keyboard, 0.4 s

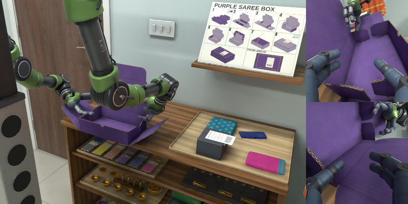R -60 606 1256, -73 50 47, -42 -87 27, 45, tips 0 -31 145, 12 30 147, -12 30 147. L -275 617 1314, 95 22 -21, -29 44 -85, 61, tips 0 40 146, 12 -38 146, -12 -38 146. Base. Camera 715, 1 41 91, 100 -3 0

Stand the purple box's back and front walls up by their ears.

R> z8 thumb 0 -1 0 L> a1 f13 w7 k12 q5 j1 z4 thumb 0 -1 -1
